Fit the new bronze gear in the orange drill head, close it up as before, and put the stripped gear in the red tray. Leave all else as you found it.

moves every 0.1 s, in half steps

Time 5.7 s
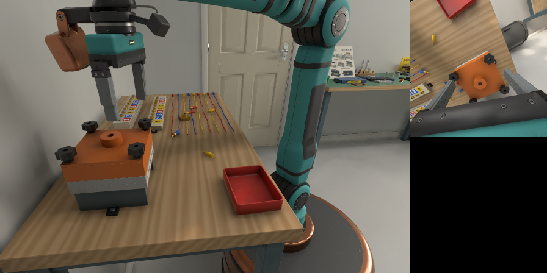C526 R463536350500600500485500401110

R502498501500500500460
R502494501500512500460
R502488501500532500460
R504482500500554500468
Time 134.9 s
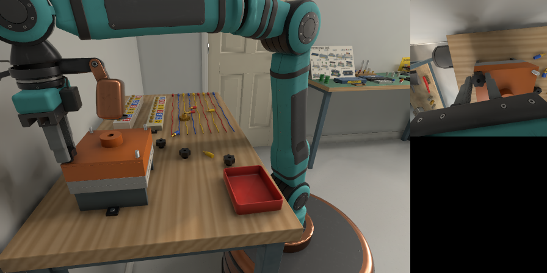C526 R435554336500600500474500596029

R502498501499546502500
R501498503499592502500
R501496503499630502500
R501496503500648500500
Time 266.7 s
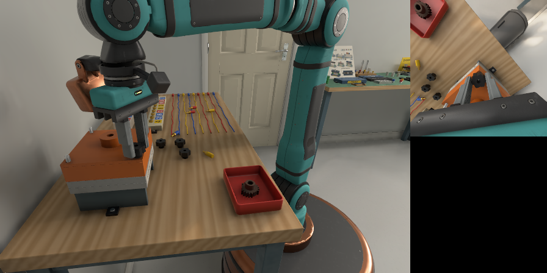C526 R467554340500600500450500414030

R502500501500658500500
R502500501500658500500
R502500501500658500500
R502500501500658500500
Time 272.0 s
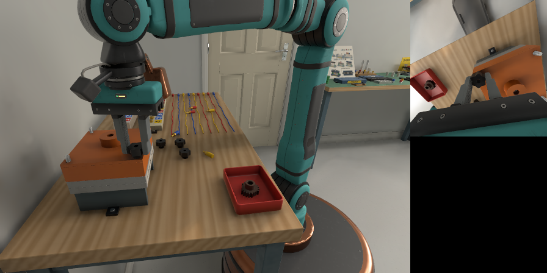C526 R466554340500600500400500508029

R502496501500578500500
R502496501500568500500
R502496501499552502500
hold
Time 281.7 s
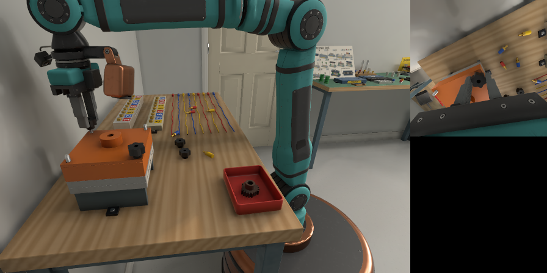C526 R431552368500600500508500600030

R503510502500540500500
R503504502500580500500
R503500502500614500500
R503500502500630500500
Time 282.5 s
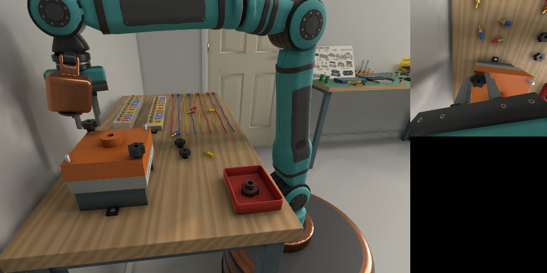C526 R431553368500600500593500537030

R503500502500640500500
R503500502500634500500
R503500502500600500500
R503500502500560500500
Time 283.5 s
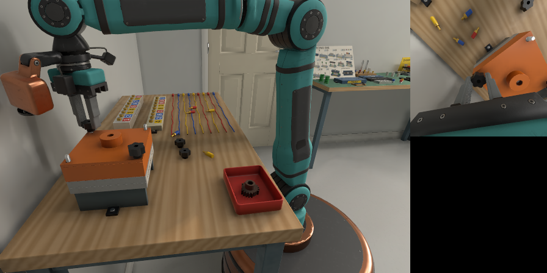C526 R431553368500600500594500467030

hold
hold
R503498502500456500510
R503500502500412500500
R503500502500372500500
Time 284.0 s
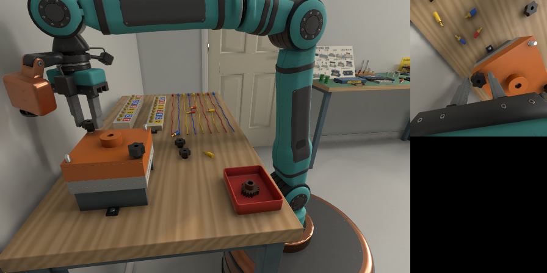C526 R431553368500600500598500482040

R503498502500356500500
R503496502500352500500
R503496502500350500500
R502496501500348500500
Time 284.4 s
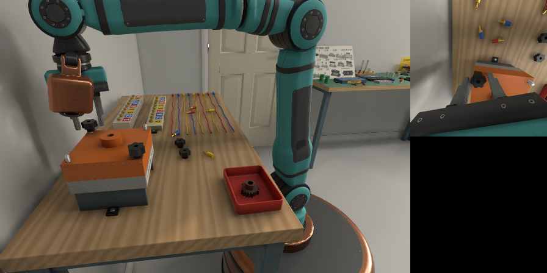C526 R431553368500600500584500555040

R502496501500348500500
R501496503500348500500
R502496501500356500500
R503496502500394500500
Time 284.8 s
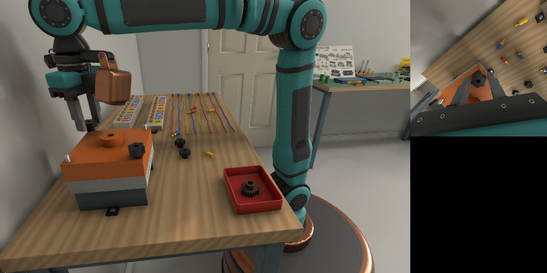C526 R431553368500600500519500598040

R503496502500436500500
hold
hold
hold
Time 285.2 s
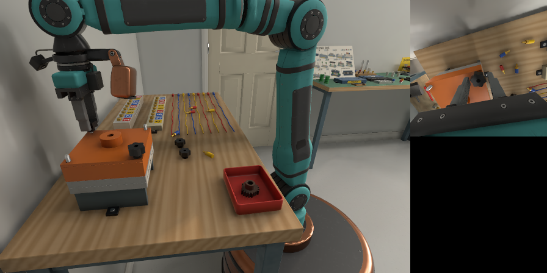C526 R431553368500600500492500600040

hold
R502498501500546500460
R502498501500592500500
R502498501500632500500
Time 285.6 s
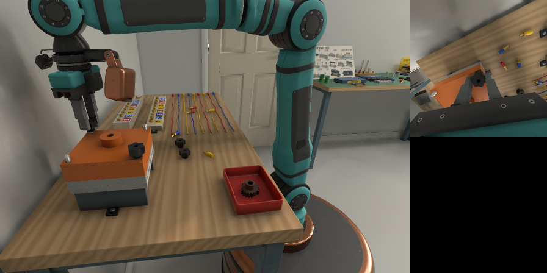C526 R431553368500600500516500599029

R501498503500648500500
R501498503500652500500
R501498503500654500500
R501498503500656500500
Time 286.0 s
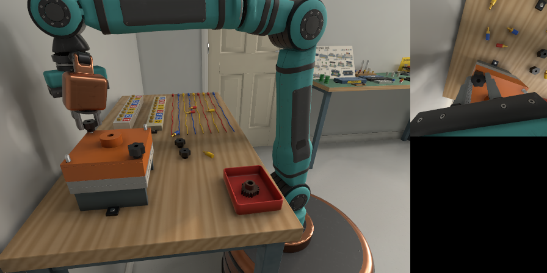C526 R431553367500600500582500558029

R502498504500656500500
R502498504500656500500
R502498504500648500500
R502498504500610500500
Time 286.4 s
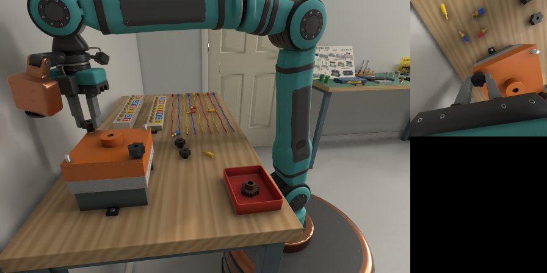C526 R431553367500600500598500481029

R502498504500566500500
hold
hold
hold
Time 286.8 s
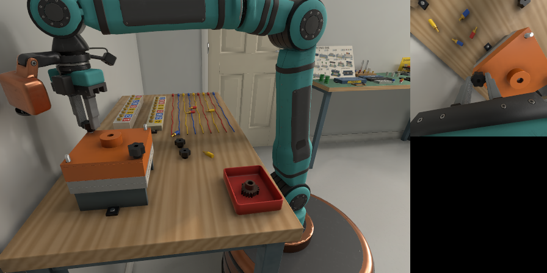C526 R431553367500600500592500462029

hold
R502498501
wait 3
R502498504500454500511
R504498505500408500500
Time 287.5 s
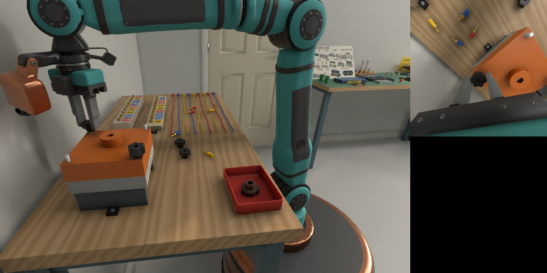C526 R431553367500600500594500465041

R504498505500368500500
R505496503500352500500
R503496502500348500500
R502498501500346500500
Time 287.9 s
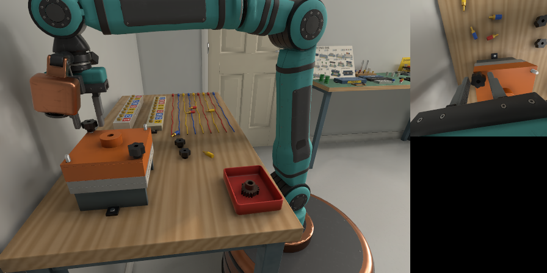C526 R431553368500600500594500534040

R502498501500344500500
R502498501500344500500
R502496501500344500500
R502496501500352500500
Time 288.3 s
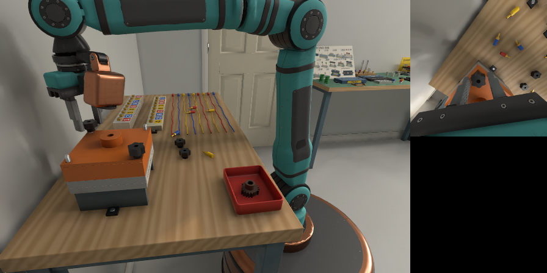C526 R431553368500600500539500592040

R502496501500390500500
hold
R502498501500472500500
hold
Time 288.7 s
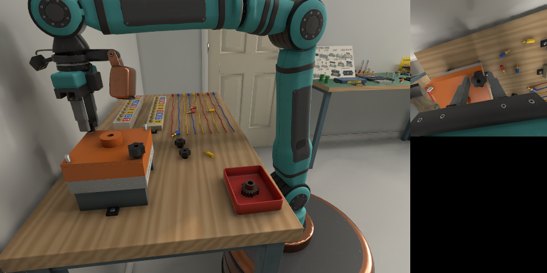C526 R431553368500600500494500600040

hold
hold
R503496502500546500460
R503496502500592500500
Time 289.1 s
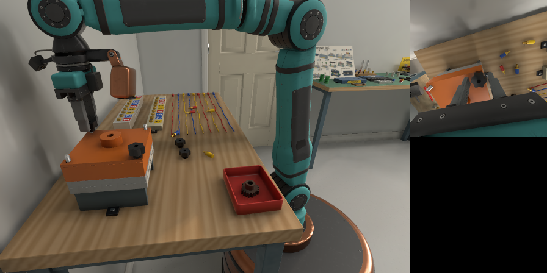C526 R431553368500600500494500600037

R503496502500632500500
R503498502500648500500
R503498502500652500500
R503498502500654500500
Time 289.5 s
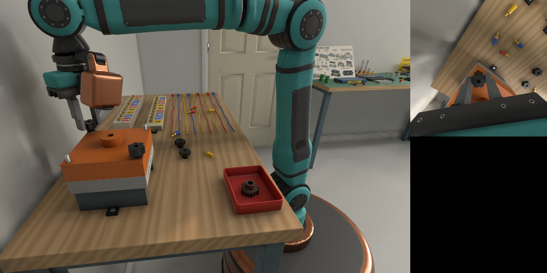C526 R431553368500600500561500579030

R503498502500656500500
R503498502500656500500
R503498502500656500500
R503498502500648500500
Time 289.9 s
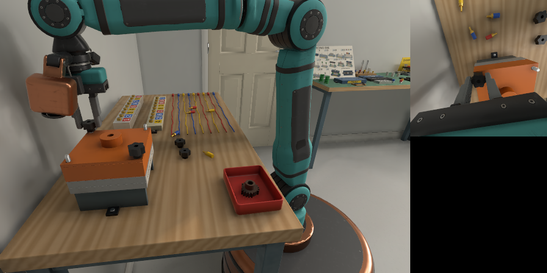C526 R431553368500600500600500510030

R503498502500610500500
R503498502500566500500
hold
hold
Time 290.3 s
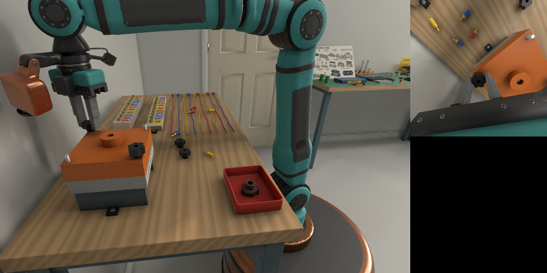C526 R431553368500600500593500463030

hold
hold
R503496502500454500510
R503496502500408500500
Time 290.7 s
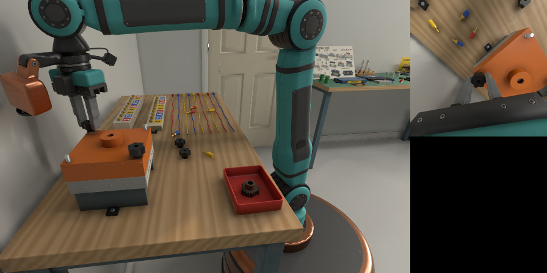C526 R431553368500600500593500464038

R503496502500368500500
R502498501500352500500
R502498501500346500500
R502498501500346500500
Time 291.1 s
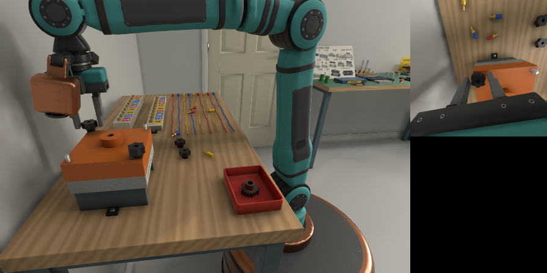C526 R431553368500600500594500534040

R501496503500344500500
R502496504500344500500
R502496504500344500500
R503498502500352500500
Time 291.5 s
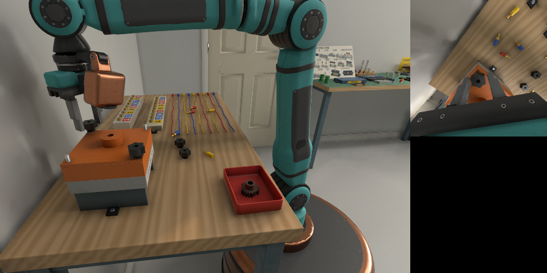C526 R431553368500600500539500592040

R502498501500390500500
hold
hold
hold
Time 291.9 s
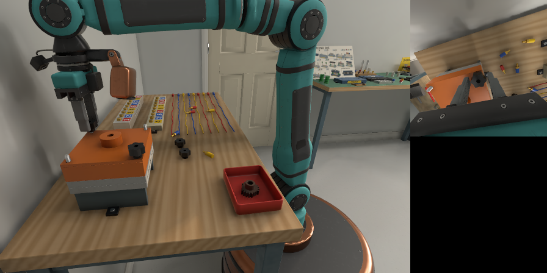C526 R431553368500600499493501600040

hold
hold
R503496502500544500460
R503496502500590500500
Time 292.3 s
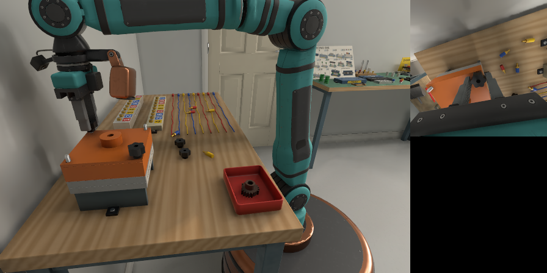C526 R431553368500600500500500600031

R503498502500630500500
R503498502500648500500
R503498502500654500500
R503498502500656500500
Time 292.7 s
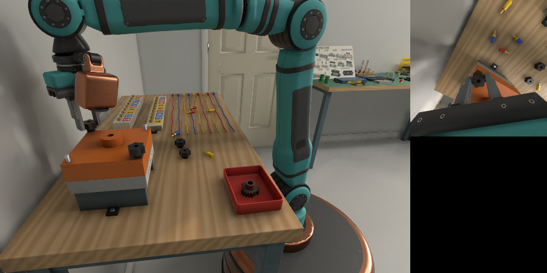C526 R431553368500600500569500573030

R503498502500656500500
R503498502500656500500
R503498502500656500500
R503498502500648500500
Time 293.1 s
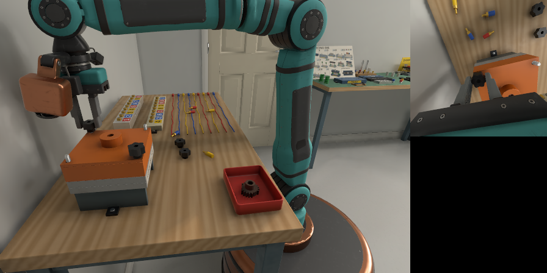C526 R431553368500600500600500500030

R503498502500610500500
R503498502500566500500
hold
hold
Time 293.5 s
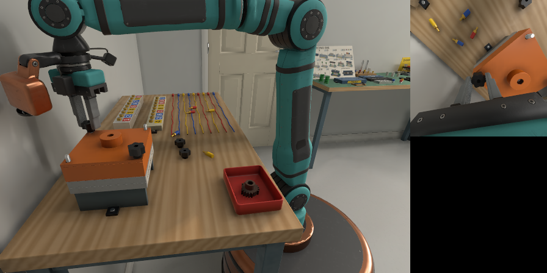C526 R431553368500600500593500463030

hold
hold
R503498502500454500510
R503498502500408500500
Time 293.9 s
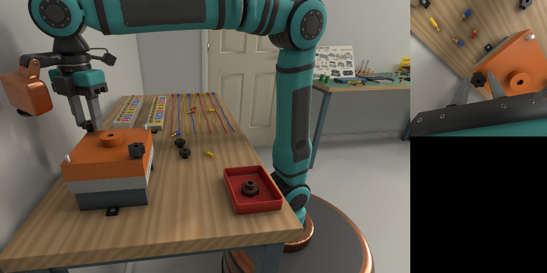C526 R431553368500600500594500465040

R503498502500368500500
R502496501500352500500
R502496501500348500500
R502496501500346500500
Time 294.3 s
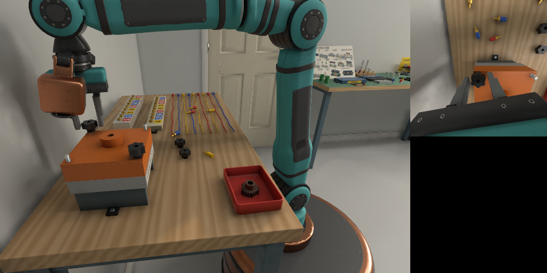C526 R431553368500600500590500544040

R502498501501344498500
R503498502501344498500
R503498502501344498500
R503496502500352500500
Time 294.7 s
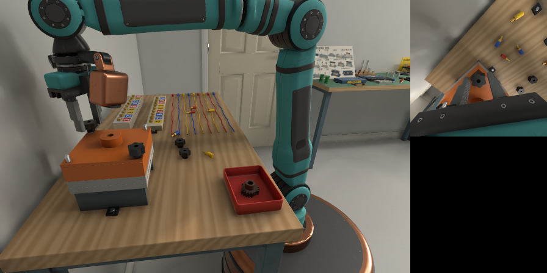C526 R431553368500600500530500596040

R502496501500390500500
hold
R502498501500472500500
hold
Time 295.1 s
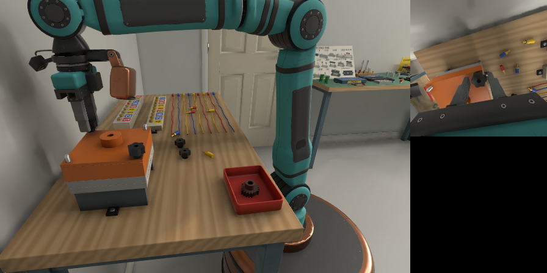C526 R431553368500600500492500600040

hold
hold
R501496503500546500460
R501496503500592500500
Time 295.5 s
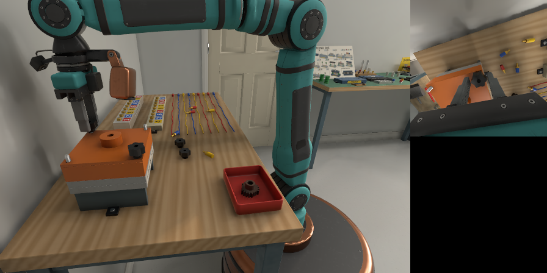C526 R431553368500600500500500600031

R501498503500632500500
R502498501500648500500
R502498501500654500500
R503498502500654500500
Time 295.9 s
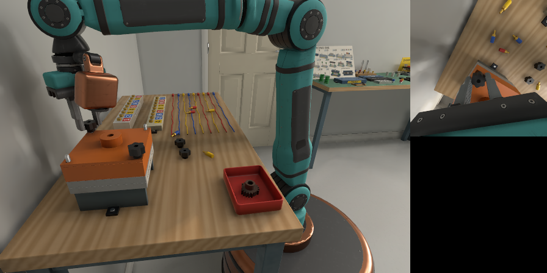C526 R431553368500600500569500573030

R502498504500656500500
R502498504500656500500
R502498504500656500500
R502498504500648500500
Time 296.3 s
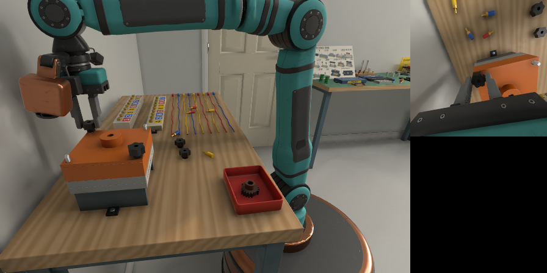C526 R431553368500600500600500510030

R502498504500610500500
hold
R502498504500528500500
hold
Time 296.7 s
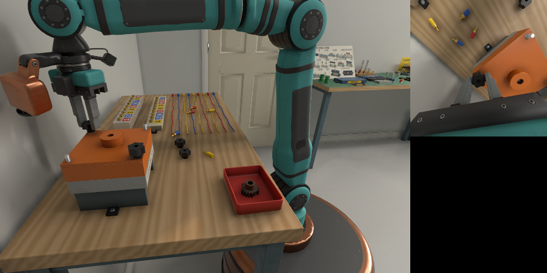C526 R431553368500600500593500463030

hold
hold
R502498501
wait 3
R502498504500454500510
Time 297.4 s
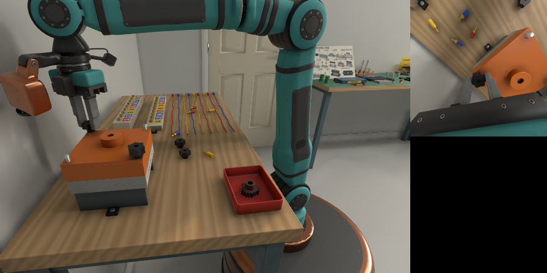C526 R431553368500600500592500462030

R502498504500408500500
R502498504500368500500
R503496502500352500500
R503496502500348500500
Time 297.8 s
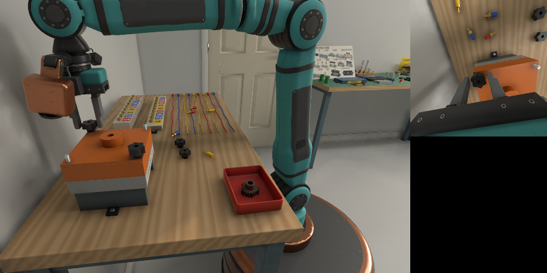C526 R431554368500600500597500525040

R502496501500346500500
R502496501500346500500
R502498501500344500500
R502498501500344500500
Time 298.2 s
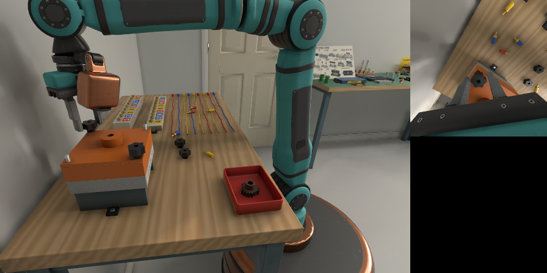C526 R431553368500600500549500587040

R502498501500352500500
R502496501500390500500
R502496501500434500500
hold
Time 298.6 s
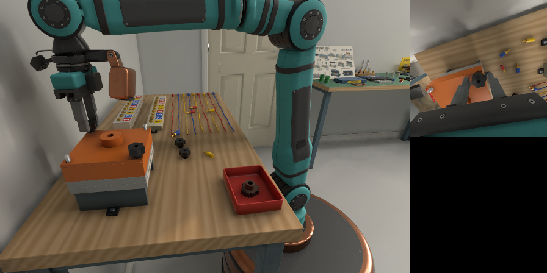C526 R431553368500600500494500600040

hold
hold
R503498502
R503498502500508500460
R503498502500546500500
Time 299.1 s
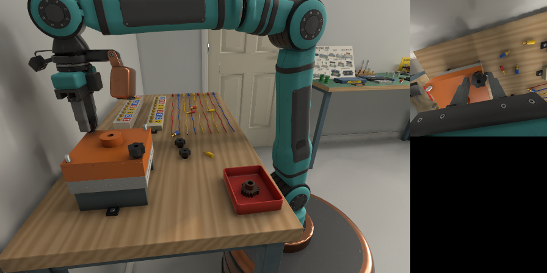C526 R431553368500600500492500600037

R503498502500590500500
R503498502500628500500
R503498502500646500500
R503498502500652500500
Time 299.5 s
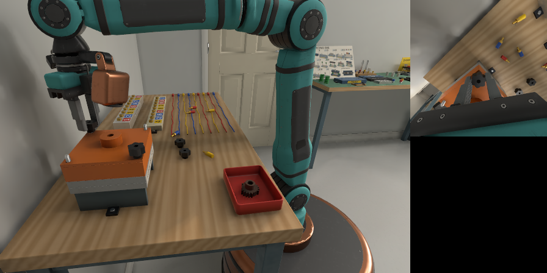C526 R431554368500600500535500594030

R503498502500654500500
R503498502500656500500
R502498501500656500500
R502498501500656500500
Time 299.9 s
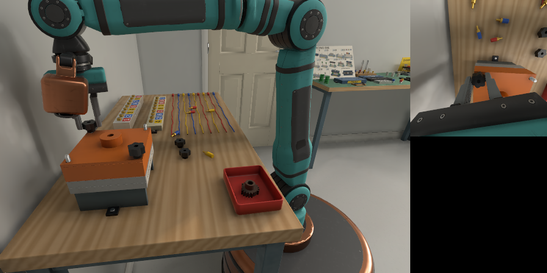C526 R431554368500600500595500530030

R502498501500648500500
R502498501500610500500
R502498501500566500500
hold
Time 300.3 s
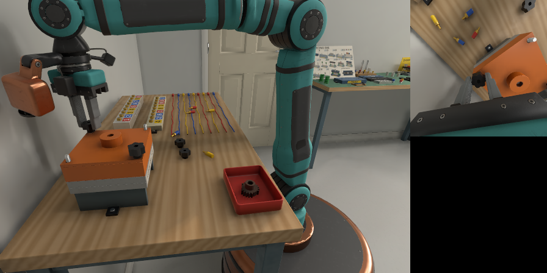C526 R431554368500600500595500469030

hold
hold
hold
R502498501500454500510
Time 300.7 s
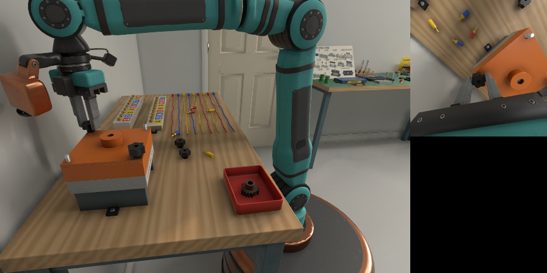C526 R431554368500600500593500462030

R502498501500410500500
R502498501500370500500
R503496502500352500500
R503496502500346500500
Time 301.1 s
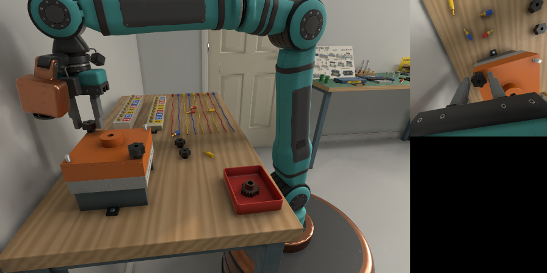C526 R431554368500600500599500515040

R503496502500344500500
R503496502500344500500
R502496501500346500500
R502498501500346500500
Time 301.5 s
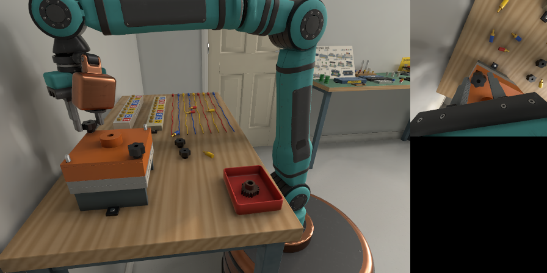C526 R431554368500600500557500582040

R502498501500352500500
R502498501500390500500
R503496502500434500500
hold
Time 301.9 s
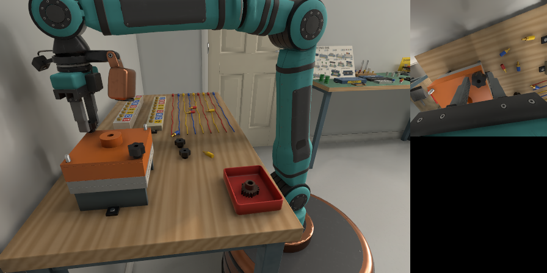C526 R431554368500600500496500600040

hold
hold
hold
R502498501500546500460
